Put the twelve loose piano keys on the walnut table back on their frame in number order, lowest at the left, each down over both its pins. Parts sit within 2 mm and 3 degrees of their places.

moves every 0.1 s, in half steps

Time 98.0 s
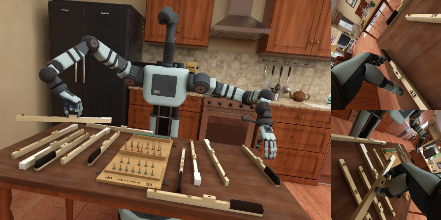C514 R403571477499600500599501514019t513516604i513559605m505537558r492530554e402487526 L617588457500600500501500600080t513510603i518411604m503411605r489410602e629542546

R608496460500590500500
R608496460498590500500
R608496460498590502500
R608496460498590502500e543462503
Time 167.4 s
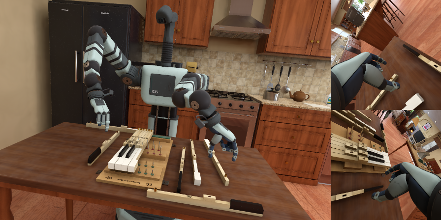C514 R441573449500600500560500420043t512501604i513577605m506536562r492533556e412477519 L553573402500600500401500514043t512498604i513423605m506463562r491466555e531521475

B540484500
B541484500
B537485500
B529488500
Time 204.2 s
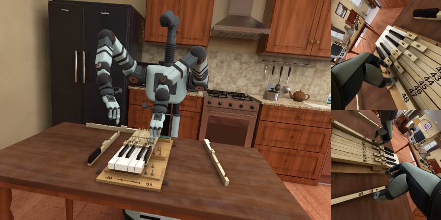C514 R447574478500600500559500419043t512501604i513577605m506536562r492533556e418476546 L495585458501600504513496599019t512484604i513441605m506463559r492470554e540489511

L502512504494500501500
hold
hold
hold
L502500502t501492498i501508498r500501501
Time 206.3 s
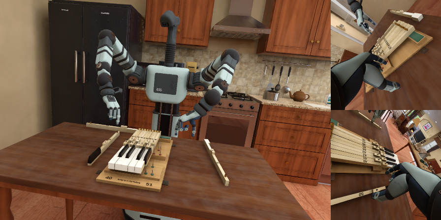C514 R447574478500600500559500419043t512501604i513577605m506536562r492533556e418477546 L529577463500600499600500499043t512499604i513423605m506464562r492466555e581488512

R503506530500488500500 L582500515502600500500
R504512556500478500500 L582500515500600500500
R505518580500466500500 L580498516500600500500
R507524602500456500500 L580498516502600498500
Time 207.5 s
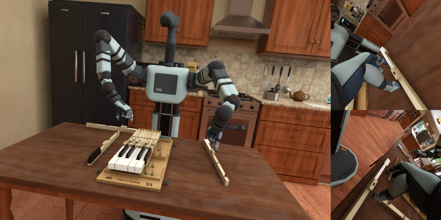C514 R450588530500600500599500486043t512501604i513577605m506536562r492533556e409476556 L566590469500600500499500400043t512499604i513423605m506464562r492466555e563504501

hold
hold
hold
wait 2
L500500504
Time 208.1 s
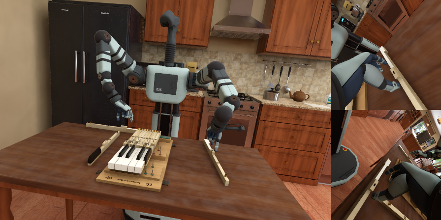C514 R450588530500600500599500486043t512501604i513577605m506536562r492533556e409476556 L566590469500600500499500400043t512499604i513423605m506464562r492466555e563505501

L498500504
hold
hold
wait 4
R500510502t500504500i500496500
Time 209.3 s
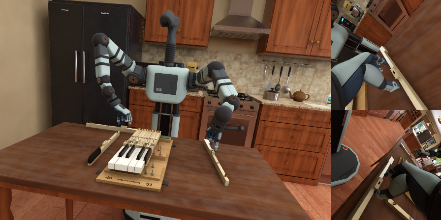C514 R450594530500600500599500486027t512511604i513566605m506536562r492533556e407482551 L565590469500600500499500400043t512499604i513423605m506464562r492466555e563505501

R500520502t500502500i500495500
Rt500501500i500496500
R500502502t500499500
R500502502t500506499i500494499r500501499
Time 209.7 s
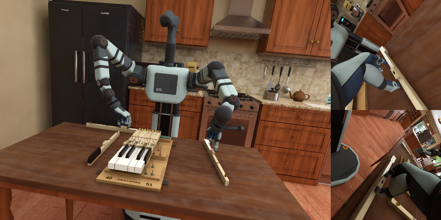C514 R450597530500600500599500486022t513514604i513562605m506536562r492533556e406484550 L565590469500600500499500400043t512499604i513423605m506464562r492466555e563505501

Rt501513498i502488498m500500498r500500498
Rt501518496i502484496m500500497r500500497
hold
Rt501517496i502484496m500500498r500497499
hold
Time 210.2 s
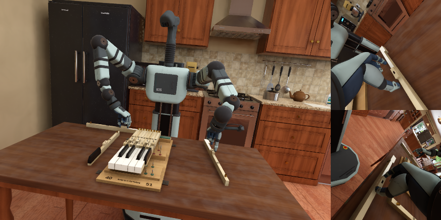C514 R450597530500600500599500486019t513517604i513560605m506536559r492533553e406484550 L565590469500600500499500400043t512499604i513423605m506464562r492466555e563505501

hold
Rr500498501
hold
Rr500499502
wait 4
R500484504
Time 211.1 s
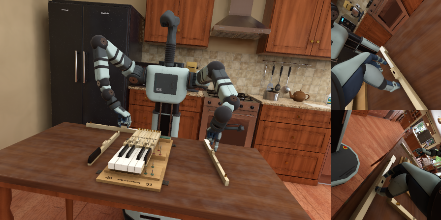C514 R450597530500600500599500486019t513517604i513560605m506536558r492529555e406484550 L565590469500600500499500400043t512499604i513423605m506464562r492466555e563505501

R500460504
R502424502e516442555
R504398500
R511402489500508500500
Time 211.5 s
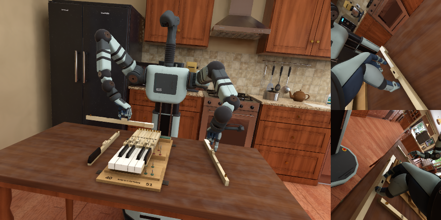C514 R450585529500600500599500485018t513517604i513560605m506536558r492529555e410473561 L565590469500600500499500400043t512499604i513423605m506464562r492466555e563505501

R519422472500518500500
R532454446500530500500
R544482423502542502500
R554494404502552502500
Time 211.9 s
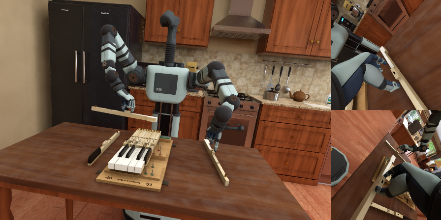C514 R457571518499600500593501464018t513517604i513560605m506536558r492529555e416467564 L565590469500600500499500400043t512499604i513423605m506464562r492466555e563505501

R563496391500562502500
R568496386498566500500
R570496384498566500500
R568496384500566500500
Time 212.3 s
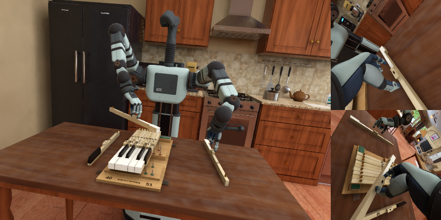C514 R471571493499600501566502425018t513517604i513560605m506536558r492529555e433466549 L565590469500600500499500400043t512499604i513423605m506464562r492466555e563505501

R568498382500568500500
R568498382498568502500
R566496384498566502500
R561496393498560500500
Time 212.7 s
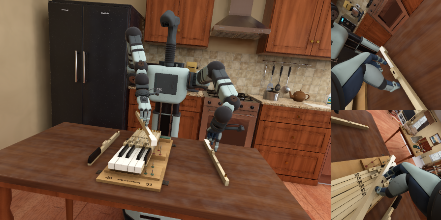C514 R484570470499600502528503404018t513517604i513560605m506536558r492529555e458472537 L566590469500600500499500400043t512499604i513423605m506464562r492466555e562504501

R554498404498554500500e575568450
R540504427500544500500e547570451
R527512449500532500500e528566459
R511512473498518500500e515548472
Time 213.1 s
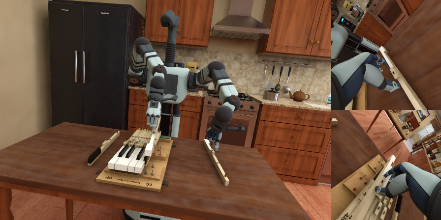C514 R497572450500600503489503401018t513517604i513560605m506536558r492529555e469485528 L566591469500600500499500400043t512499604i513423605m506464562r492466555e562504501

R503508490498508500500e506528483
Re503516490
hold
hold
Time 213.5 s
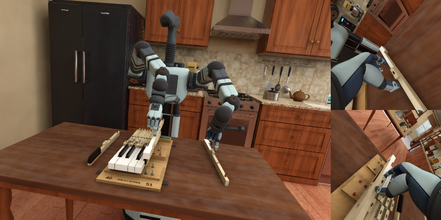C514 R497573448500600502486502401018t513517604i513560605m506536558r492529555e470488526 L566591469500600500499500400043t512499604i513423605m506464562r492466555e562504501

R498498502
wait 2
R496498504
R494498505
hold
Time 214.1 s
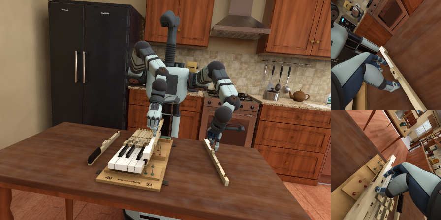C514 R497573448500600502486502401018t513517604i513560605m506536558r492529555e470488526 L566590469500600500499500400043t512499604i513423605m506464562r492466555e562504501

hold
hold
R498498504
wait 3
R498508502
R500516500502502498500
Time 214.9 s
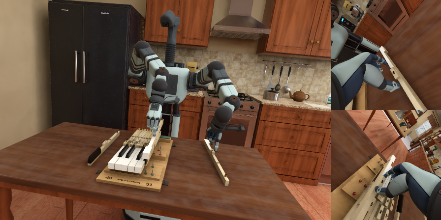C514 R497574448500600502486502401018t513517604i513560605m506536558r492529555e469488526 L566590469500600500499500400043t512499604i513423605m506464562r492466555e562504501

R500516500
R500512502
R500510502
R498512504
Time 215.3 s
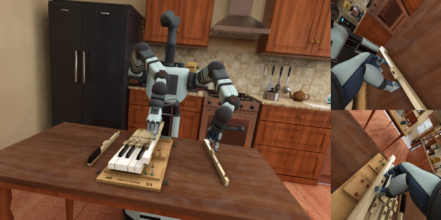C514 R497577448501600503485503401018t513517604i513560605m506536558r492529555e470491525 L566591469500600500499500400043t512499604i513423605m506464562r492466555e562504501

R496516504
R498518502
R498510502500500498500
hold
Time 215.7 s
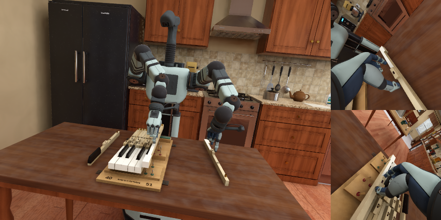C514 R497581448502600503485503401018t513517604i513560605m506536558r492529555e470493524 L566591469500600500499500400043t512499604i513423605m506464562r492466555e562504501

hold
R498498504
hold
hold
R498498502500500502500
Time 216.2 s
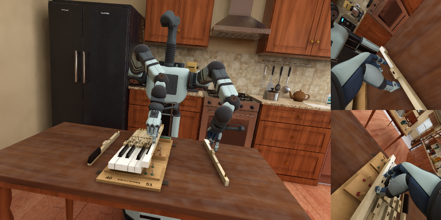C514 R497581448502600502485503401018t513517604i513560605m506536558r492529555e470493524 L566590469500600500499500400043t512499604i513423605m506464562r492466555e562504501

R498500502
R498506502502498502500
R498510500504498500500
R498514502504502500500
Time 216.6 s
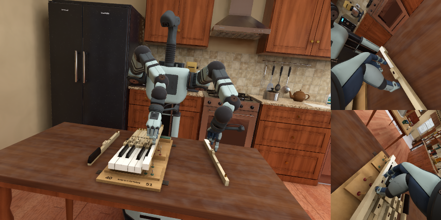C514 R497582448501600505486505401018t513517604i513560605m506536558r492529555e470494523 L566590469500600500499500400043t512499604i513423605m506464562r492466555e562504501

R496514502e497520490
R496512502498502500500e491520489
R496512504e491516491
R497512506496500500500
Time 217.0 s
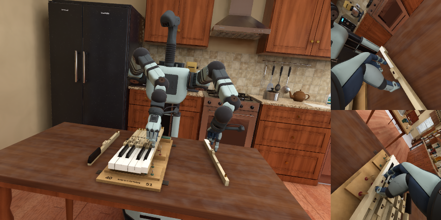C514 R497585448501600504484504401018t513517604i513560605m506536558r492529555e469497521 L566590469500600500499500400043t512499604i513423605m506464562r492466555e562504501

R499512506496498500500
R498508504496500500500
R498502502498500500500
hold
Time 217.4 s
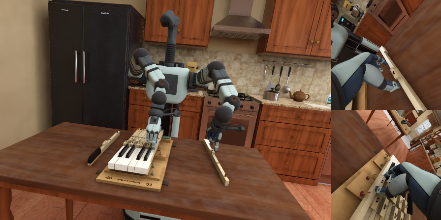C514 R497587448500600501485501401018t513517604i513560605m506536558r492529555e469498521 L566591469500600500499500400043t512499604i513423605m506464562r492466555e562504501

hold
R496498502t501512497i501488497r500499501
R496500502t500504499i500496499
Rt500499500i500501500r500500499
R498494504r500501499
R498476504i500501500
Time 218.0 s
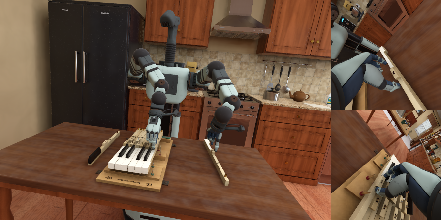C514 R497587448500600501485501401021t513515604i513562605m506536558r492529555e469497521 L566591469500600500499500400043t512499604i513423605m506464562r492466555e562504501

R496458504t500499500i500501500
R485452508t500497500i500503500m500500501
R467454514t500494500i500507500m500500502r500502501
R438472525500498500500t499491500i499510500m500500503r500503501
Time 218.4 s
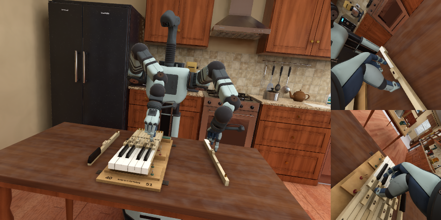C514 R494578450500600501485501401025t513513604i513565605m506536559r492530555e466490524 L566590469500600500499500400043t512499604i513423605m506464562r492466555e562504501

R411490532t499489500i499512500r500503501
R387498538500498500500m500500502
R374498546498496500500t500495500i500505500r499501500
R370498548
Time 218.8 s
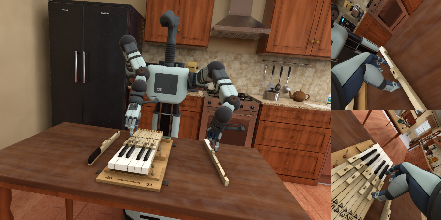C514 R474577456500600501487501401040t512503604i512576605m506536562r492533556e447482529 L566591469500600500499500400043t512499604i513423605m506464562r492466555e562504501

R372500548500496500500r500501500
R386504542e405498534
R405514534500498500500e421508529
R432538523500498500500
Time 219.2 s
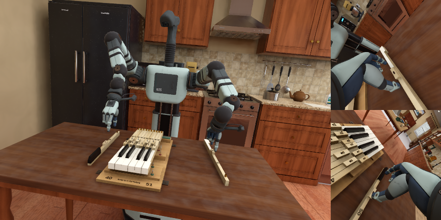C514 R445578466500600500489500401042t513501604i513577605m506536562r492534556e427480537 L565590469500600500499500400043t512499604i513423605m506464562r492466555e563505501

R461560514
R483560508
R496542502
R500520502
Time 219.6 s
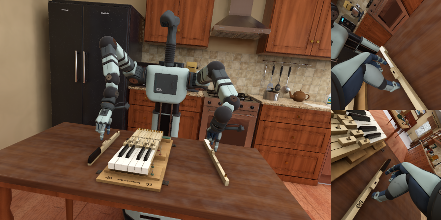C514 R440589468500600501490500401042t513501604i513577605m506536562r492534556e423486534 L565590469500600500499500400043t512499604i513423605m506464562r492466555e563505501

hold
hold
R500498502
hold
hold
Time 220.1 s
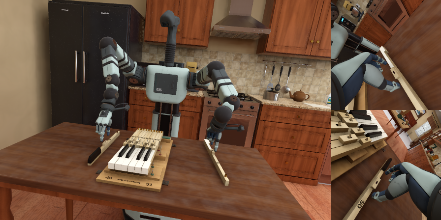C514 R440591468500600500490500401042t513501604i513577605m506536562r492534556e423487533 L565590469500600500499500400043t512499604i513423605m506464562r492466555e562504501

R502500502
R504498500
R502498500
hold
hold
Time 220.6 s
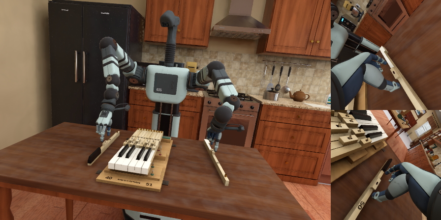C514 R440591467500600500490500401042t513501604i513577605m506536562r492534556e423487533 L565590469500600500499500400043t512499604i513423605m506464562r492466555e563504501

hold
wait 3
R500506504t500504500i500496500
R502514504t500508500i500492500
R502520502t500510500i500490500
